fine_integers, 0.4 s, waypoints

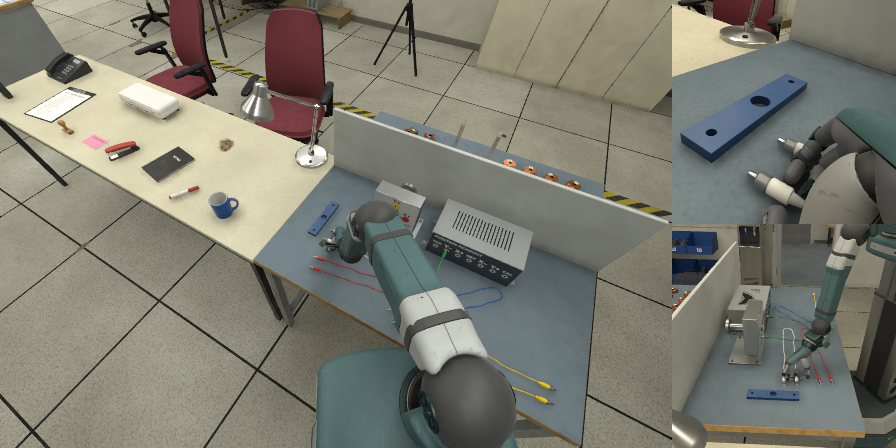R 662 186 -3, 17 47 -86, 94 -34 0, 13, tips 17 27 106, 17 66 107, 6 44 74. Base. Camera 12 172 1010, 59 -1 -81, -1 -100 0
66214,18560,-338,-22680,-15990,-6128,1286,1733,2718,10593,1733,6650,10749,650,4357,7401,0,0,0

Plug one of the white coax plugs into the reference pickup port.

66190,18579,-630,-22700,-15977,-6099,442,1733,3218,10593,1870,5844,10739,649,4362,7417,12,0,-2
